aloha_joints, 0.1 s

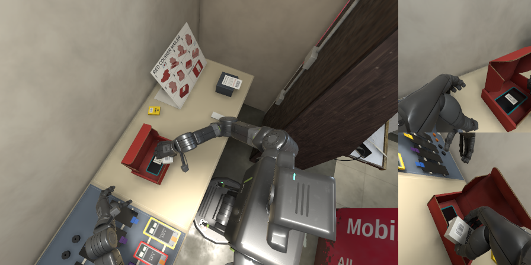R joints 38 22 -42 120 27 -96 21, 436 -70 980, 7 -12 -99, 85 52 0, 47, tips 15 16 125, 21 78 126, 4 79 125, -13 78 122, -27 75 109. L joints 57 55 -54 101 77 -53 40, 521 182 1033, -8 -53 -85, -99 14 0, 83, tips 15 2 125, 21 -96 126, 4 -96 126, -13 -97 121, -27 -93 108. Torso joints 362. Base. Camera 207 99 1873, 14 -36 -92, -91 -41 2
[0.994, 0.955, -0.944, 1.758, 1.351, -0.930, 0.699, 0.87, 0.015, 0.002, 0.125, 0.021, -0.096, 0.126, 0.004, -0.096, 0.126, -0.013, -0.097, 0.121, -0.027, -0.093, 0.108, 0.672, 0.390, -0.739, 2.088, 0.473, -1.668, 0.358, 0.49, 0.015, 0.016, 0.125, 0.021, 0.078, 0.126, 0.004, 0.079, 0.125, -0.013, 0.078, 0.122, -0.027, 0.075, 0.109, 0.362, 0.000, 0.000, 0.000]

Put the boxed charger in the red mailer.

[0.993, 0.956, -0.944, 1.760, 1.351, -0.930, 0.701, 0.87, 0.015, 0.002, 0.125, 0.021, -0.096, 0.126, 0.004, -0.096, 0.126, -0.013, -0.097, 0.121, -0.028, -0.096, 0.106, 0.713, 0.246, -0.825, 2.004, 0.342, -1.715, 0.457, 0.34, 0.015, 0.027, 0.123, 0.021, 0.070, 0.125, 0.004, 0.076, 0.124, -0.013, 0.077, 0.122, -0.027, 0.076, 0.109, 0.362, 0.000, 0.000, 0.000]
